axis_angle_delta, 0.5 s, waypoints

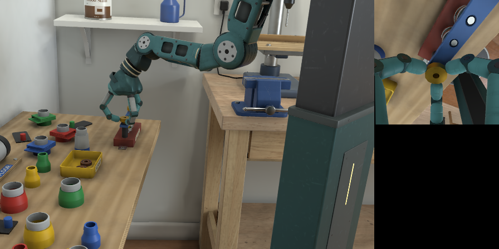R 467 116 71, -1 0 -100, -73 -69 1, 30, tips 0 -25 135, 20 11 136, -19 11 136. Base. Camera -500 880 501, 65 -69 -33, -72 -70 6

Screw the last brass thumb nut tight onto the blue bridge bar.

position: 0.2 0.0 0.0; rotation: 0.00 0.00 1.00 63.7; gripper: 3.5; thumb: 0.0 -0.1 0.0; index: 0.2 0.1 0.0; middle: -0.3 0.2 0.0
base: 0.0 0.0 0.0
